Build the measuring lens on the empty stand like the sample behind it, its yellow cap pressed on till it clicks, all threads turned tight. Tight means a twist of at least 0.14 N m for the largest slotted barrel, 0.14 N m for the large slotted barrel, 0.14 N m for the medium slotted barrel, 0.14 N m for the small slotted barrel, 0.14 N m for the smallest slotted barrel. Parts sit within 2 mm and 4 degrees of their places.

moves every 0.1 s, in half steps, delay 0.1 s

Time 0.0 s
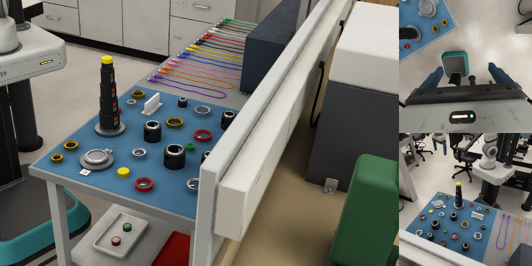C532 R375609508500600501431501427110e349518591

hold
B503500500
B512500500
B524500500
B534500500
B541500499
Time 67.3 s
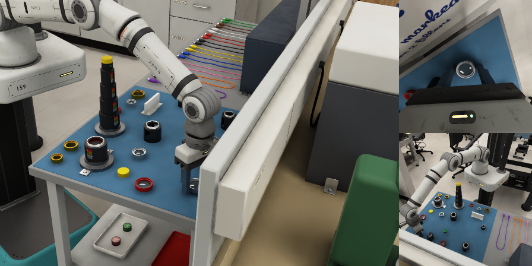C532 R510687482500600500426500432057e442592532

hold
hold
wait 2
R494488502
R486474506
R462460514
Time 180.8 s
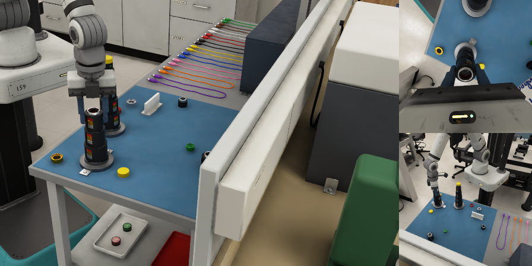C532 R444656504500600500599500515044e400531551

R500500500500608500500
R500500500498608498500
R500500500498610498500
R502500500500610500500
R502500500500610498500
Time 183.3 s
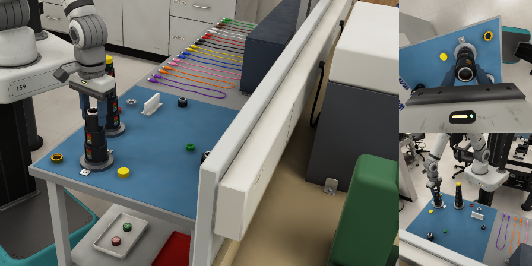C532 R444656504500600500416500554044e401531551

hold
hold
hold
hold
R500500500500502500510
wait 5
R500492500500498500500
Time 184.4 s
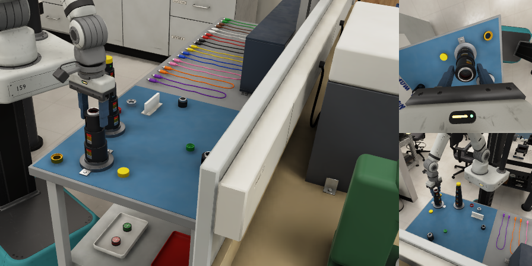C532 R444656504500600500416500555054e401531551

R500476500500496500500
R502460500498490500500
R502448502500482500500
R516450508500474500500
R534460518500470500500
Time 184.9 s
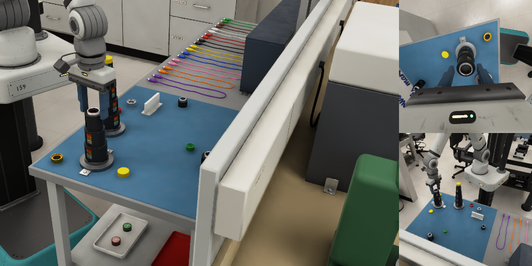C532 R444649504500600500413500549054e398528554

R552474530500466500490
R558484536500462500500
R554492540500462500500
R552498540500462500500
R548500542500462500500
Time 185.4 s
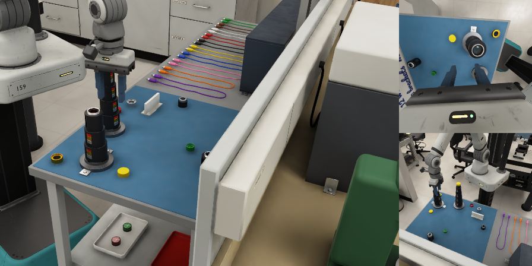C532 R456643512500600500402500521044e400527560

R546504544502460500500
R542506546502460500500
R540508548500462500500
R536510550500462500500
R534512552500462500500
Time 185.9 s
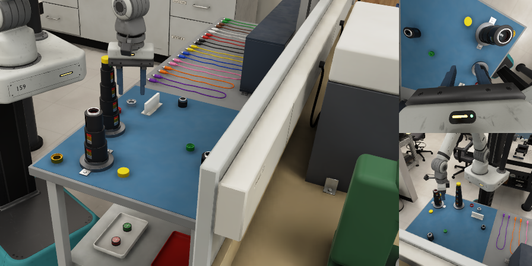C532 R467644523500600500401500487044e406528564

R530516554500462500500
R528518558500462498500
R522520562502462498500
R519522566502460500500
R513528572500462500500
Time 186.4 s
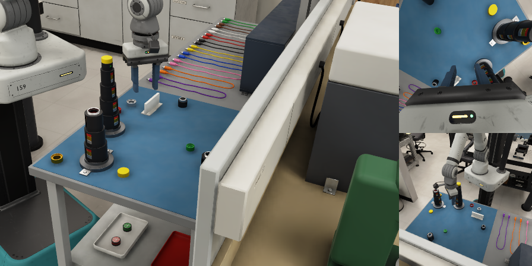C532 R473648537500600500411500455044e410529568

R509534582500462500500
R499540590500470500500
R491544596
R481550598500496500500
R471552598
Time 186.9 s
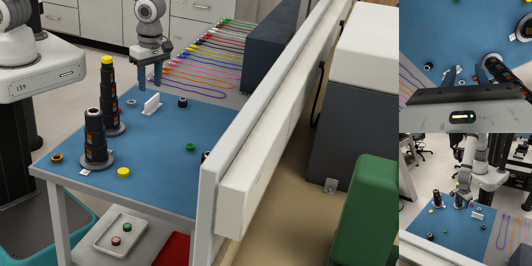C532 R474657558500600500426500433044e414530576

R461556594
R455558588502500500500
R453558580
R453556568
R460550552
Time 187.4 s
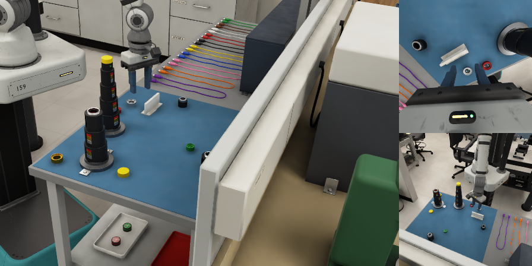C532 R463671581500600499426499433044e419531585

R472542532
R486530516
R494520506
R498512502
hold
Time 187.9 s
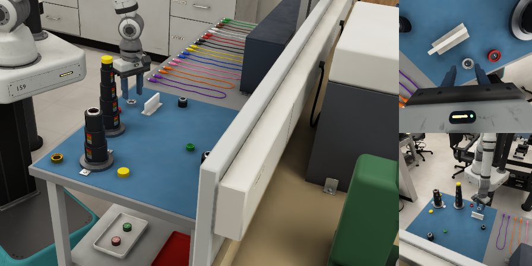C532 R457681588500600500426500433044e425535589

hold
hold
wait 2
R498506494
R498514490
R498520488
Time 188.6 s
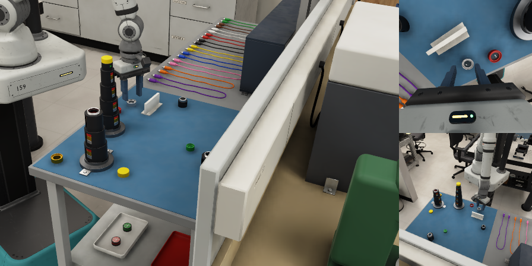C532 R457682588500600500426500433044e426536589

R500520492
R498516496500500498500
R498512500
R500508500
hold
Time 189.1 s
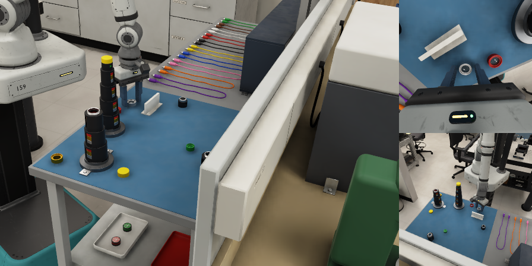C532 R456686586500600500426500433044e429539587

R500500500
R498498500500500500475
hold
R500500500
hold
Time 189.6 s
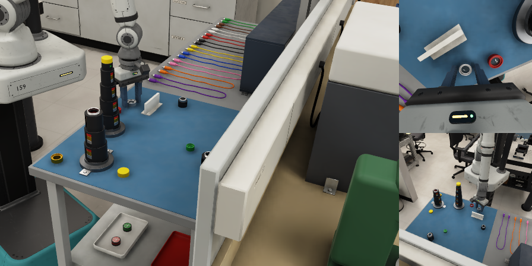C532 R456687586500600500426500433037e429539587

hold
hold
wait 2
R500482500
R502462498
R504432490
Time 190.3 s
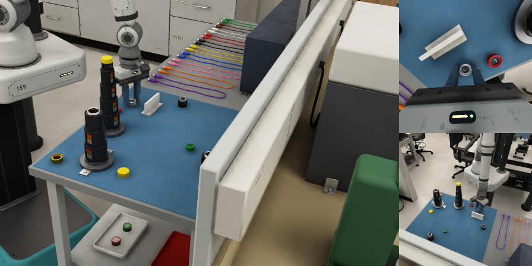C532 R457685586500600500426500433030e429539588

R510410480
R516396464
R520396450
R521404434
R523412422
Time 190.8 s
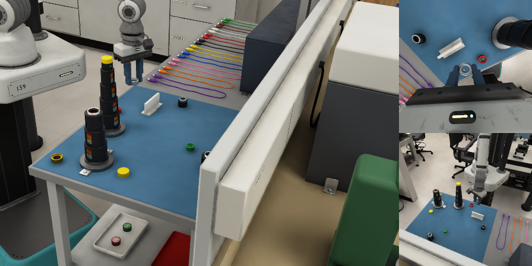C532 R460662578501600500426501433030e411527585

R519422410
R515430402498500502500
R507442394
R501450390
R489460386
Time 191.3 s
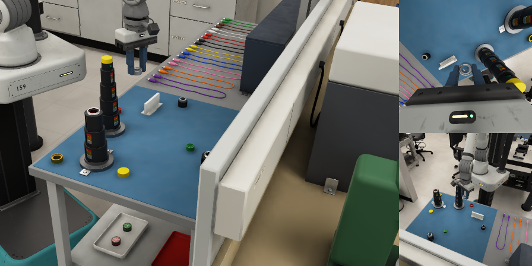C532 R465644555500600500426500432030e401523579

R479470384
R469480386
R461488386
R449496390
R441502394
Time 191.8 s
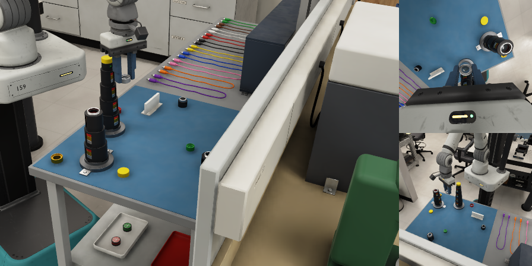C532 R459638526500600500426501432030e398524569

R435512406
R437518420
R450522444
R464520464
R480518484
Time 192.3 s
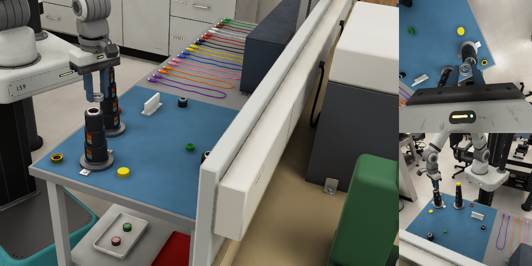C532 R446641505500600500426501432030e395526559

R492514494
hold
hold
hold
hold
R500500500
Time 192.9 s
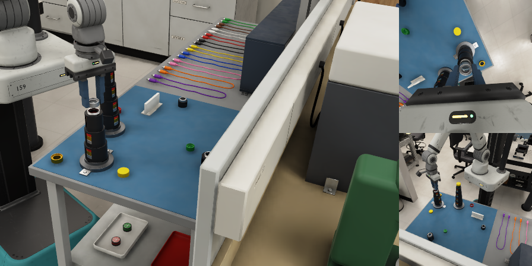C532 R444644504500600500426500432030e395526557

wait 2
R500510500
R500518502
R498520502
R500514500
R498510500
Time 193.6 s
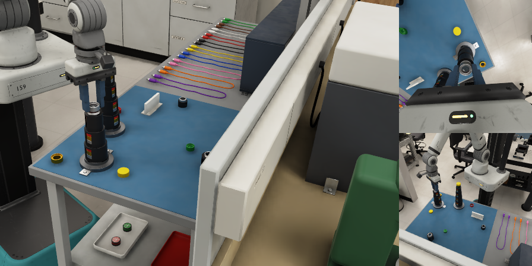C532 R444647504500600500426500432030e396527556

R500508500
hold
hold
R500500500
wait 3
R500500500500500500510
hold
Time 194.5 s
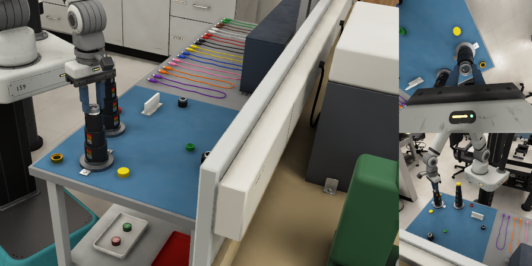C532 R444648504500600500426500432030e397528555

hold
hold
R500494500500500500504
R500484500
R494474506
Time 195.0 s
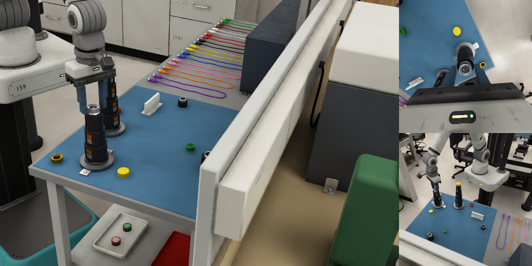C532 R444647504500600500426500432044e397528555

R480472520
R462482532
R442508534
R428538527
R424568511
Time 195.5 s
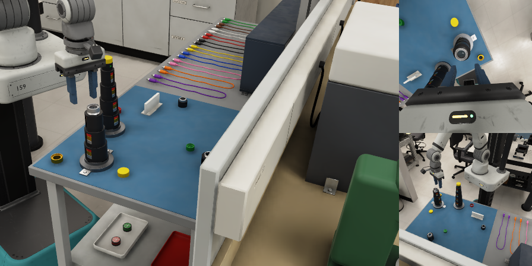C532 R435645509500600500426500432044e391524561

R430586497
R440600484
R454604478
R466602478
R478590482
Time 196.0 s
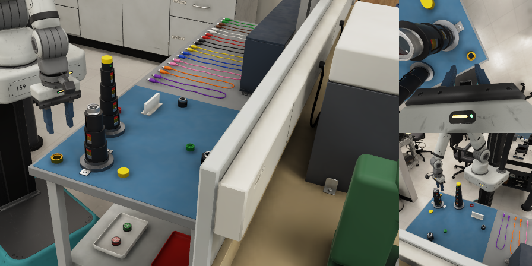C532 R420668506500600500426500433044e392529549

R488568490
R496544494
R498526498
R500516500
hold
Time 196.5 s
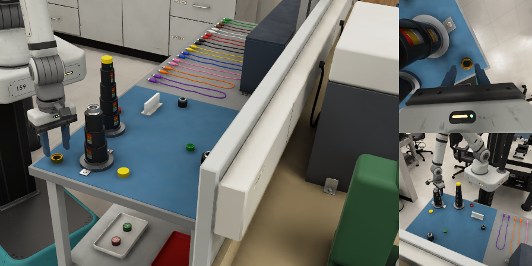C532 R418681504500600500426500433044e397538537

hold
hold
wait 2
R498508496
R498514492
R498520492
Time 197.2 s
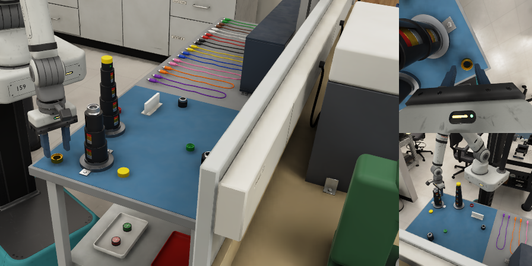C532 R418682504500600500426500433044e398539536

R500520496
R500518500
R500512500
R500506500
hold
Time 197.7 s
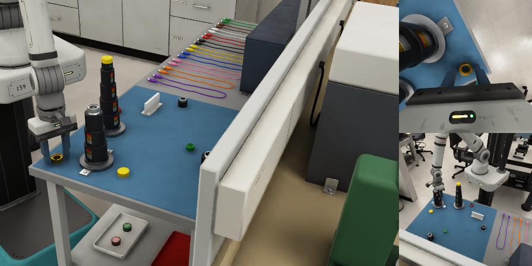C532 R418687503500600500426500433044e400542533

hold
R500500500500500500475
hold
hold
hold
hold
